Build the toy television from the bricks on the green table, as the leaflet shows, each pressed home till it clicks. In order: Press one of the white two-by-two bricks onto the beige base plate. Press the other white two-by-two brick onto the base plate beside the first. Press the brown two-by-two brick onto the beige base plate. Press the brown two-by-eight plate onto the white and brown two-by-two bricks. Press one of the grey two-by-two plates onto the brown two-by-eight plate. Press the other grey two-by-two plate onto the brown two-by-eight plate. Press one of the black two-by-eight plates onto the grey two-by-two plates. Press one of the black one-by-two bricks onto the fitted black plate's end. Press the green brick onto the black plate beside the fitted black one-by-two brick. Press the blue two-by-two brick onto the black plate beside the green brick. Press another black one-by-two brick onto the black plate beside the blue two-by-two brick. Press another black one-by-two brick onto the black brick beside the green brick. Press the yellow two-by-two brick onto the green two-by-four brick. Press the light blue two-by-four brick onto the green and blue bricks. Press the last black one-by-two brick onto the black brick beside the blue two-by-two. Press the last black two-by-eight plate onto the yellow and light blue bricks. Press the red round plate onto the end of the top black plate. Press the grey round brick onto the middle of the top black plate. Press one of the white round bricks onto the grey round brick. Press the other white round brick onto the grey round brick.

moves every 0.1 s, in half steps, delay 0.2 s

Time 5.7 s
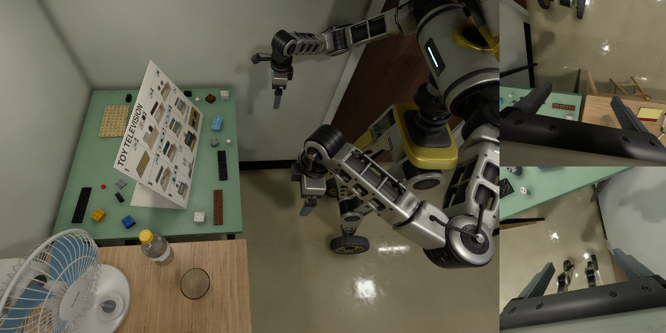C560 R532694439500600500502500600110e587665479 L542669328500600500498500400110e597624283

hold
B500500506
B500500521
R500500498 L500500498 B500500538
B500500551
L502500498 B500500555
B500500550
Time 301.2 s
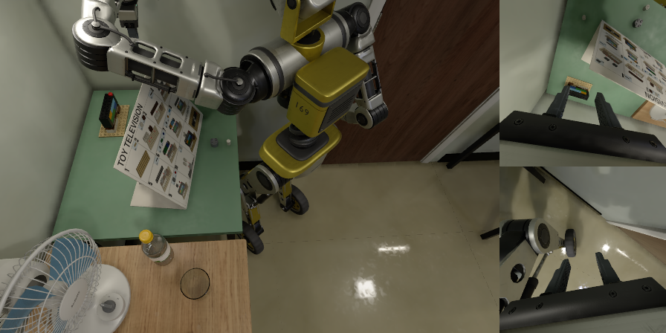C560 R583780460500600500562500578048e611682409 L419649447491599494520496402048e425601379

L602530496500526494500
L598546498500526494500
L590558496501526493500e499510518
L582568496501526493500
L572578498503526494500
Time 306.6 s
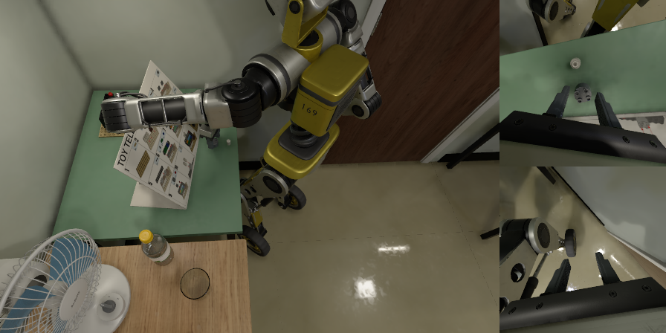C560 R572780465500600500548500588048e608682420 L475728408500600500466500406048e428640365

hold
hold
L500498500502500499460
L500498500502500499460
L500500500500500500460
L500500500498500501490
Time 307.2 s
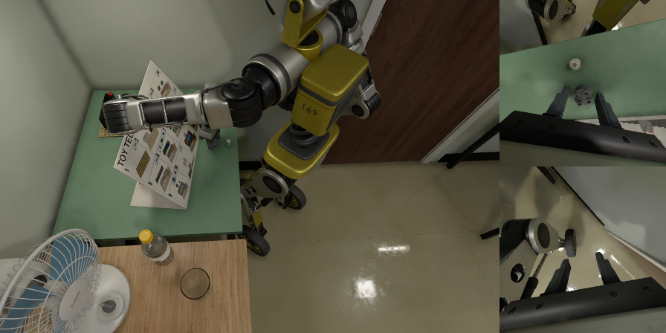C560 R572780465500600500548500588048e608682420 L475729408500600501465501406031e428641364

L500500500500500500490
L500500500500500500490
hold
hold
hold
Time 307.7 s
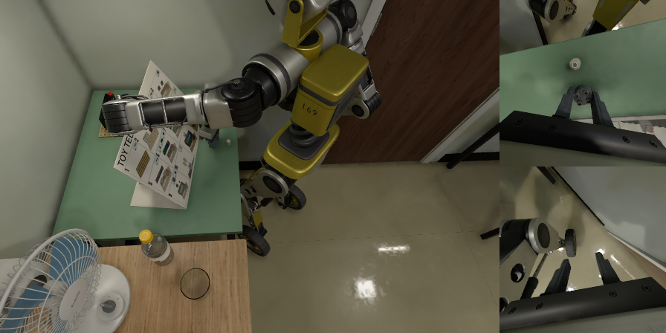C560 R572780465500600500548500588048e608682420 L475729408500600500465500406031e428641365

hold
L500484500
R500502500 L498464501
L497446502
L495432506
L489418513
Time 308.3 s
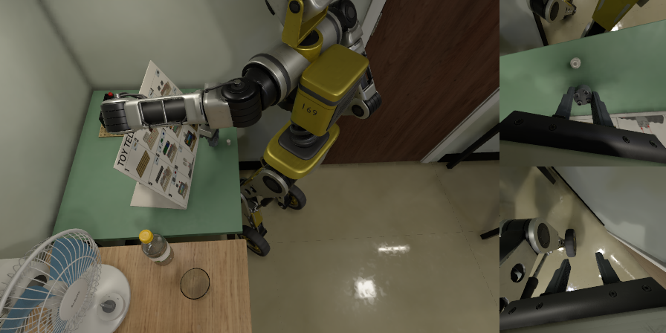C560 R572780465500600500548500588048e608682421 L475725408500600500465500406031e427639364

L482408520
Re499500498 L476404525e497432490
L470404527e502430489
L465404530
L459406532
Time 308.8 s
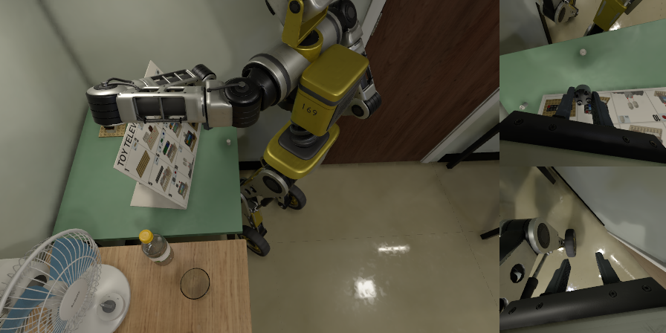C560 R572780465500600500548500588048e608682420 L471703412500600500465500406031e426624361

L452412532
L446414531
L439418531
L433422530
L428430530
